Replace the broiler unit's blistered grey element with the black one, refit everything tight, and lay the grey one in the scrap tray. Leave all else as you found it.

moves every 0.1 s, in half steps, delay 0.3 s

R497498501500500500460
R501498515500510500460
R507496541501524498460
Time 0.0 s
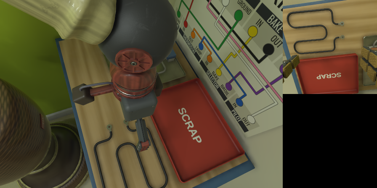C563 R501602286499600500471500596132e411479290

R516496574501534498500
R523498604500540500460
R526498619500542500460
R527496622501542498460
R527496622503542499460
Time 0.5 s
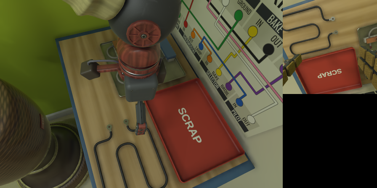C563 R504602297500600500490500599121e413479292

R526496619503544499460
R528496620503544499469
R529496621503544499500
R528502620503542499500
R528506620503542499500
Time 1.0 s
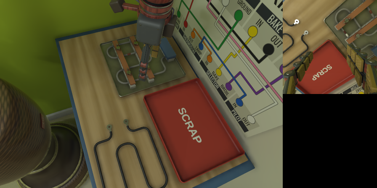C563 R512602330500600499531501595075e421484304

R528510618503544499500
R529518616503544499500
R526532611503544499500
R526546607503544497500
R521562590503542497500
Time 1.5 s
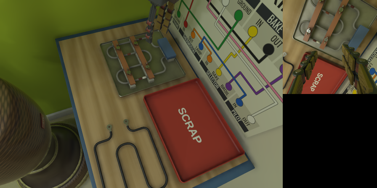C563 R520605363499600498566502575058e432492319

R516574567503540499500
R510570538503532499500
R504552514503520499500
R501526498503510497500
R498508495503504499500
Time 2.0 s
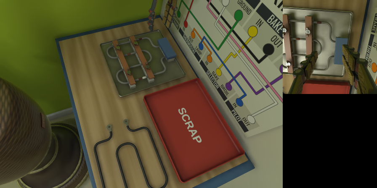C563 R526621388499600498590502544058e443508335

hold
hold
R501498498
hold
hold
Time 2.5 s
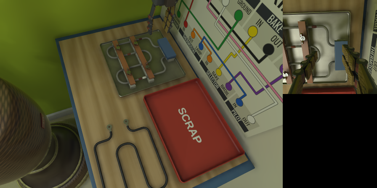C563 R526627389500600499593500538058e445512338

R498494493
hold
R498494495
hold
hold
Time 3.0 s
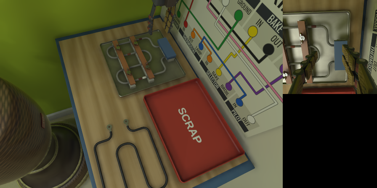C563 R526627389500600499593500538058e445512337

R515500488
R533506480
R548532472503502499500
R551556471
R533564478
R514556490
